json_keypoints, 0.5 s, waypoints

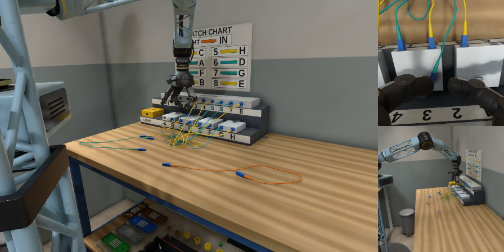R 747 -473 115, 2 2 -100, 83 55 3, 18, tips 0 -22 158, 30 124 157, 0 19 160, -30 125 157. Base. Camera -366 -271 347, 94 -19 -28, -21 -98 -4
{"arm": {"points": [744.1, -474.8, 235.4, 731.1, -483.0, 114.9, 762.7, -462.2, 116.0], "thumb": [0.0, -21.8, 157.9], "index": [30.3, 124.3, 157.1], "middle": [0.0, 19.3, 160.1], "ring": [-30.3, 124.8, 157.0]}, "base": [0.0, 0.0, 0.000]}

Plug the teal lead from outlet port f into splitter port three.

{"arm": {"points": [728.5, -468.6, 195.9, 723.4, -471.8, 75.3, 746.0, -457.6, 76.9], "thumb": [0.0, -16.6, 157.9], "index": [30.3, 124.2, 157.1], "middle": [0.0, 13.0, 160.1], "ring": [-30.3, 124.7, 157.1]}, "base": [0.1, -0.1, 0.000]}
